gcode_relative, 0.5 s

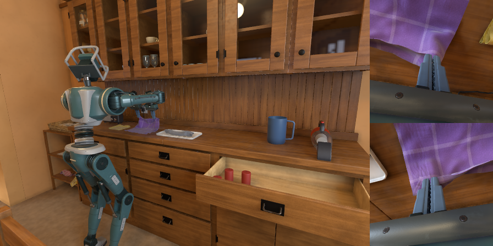R 556 -113 303, 23 0 -97, 1 100 0, 2. L 558 71 302, 23 -1 -97, 2 100 0, 2. Base. Camera -829 -1259 599, 84 50 -20, 51 -86 -3

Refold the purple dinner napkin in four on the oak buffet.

T1 G91 G1 X13.3 Y-0.6 Z-17.4 A0.3 B6.5 C0.0 S2.9
T2 G91 G1 X12.5 Y-1.2 Z-17.2 A0.3 B6.2 C0.0 S2.8
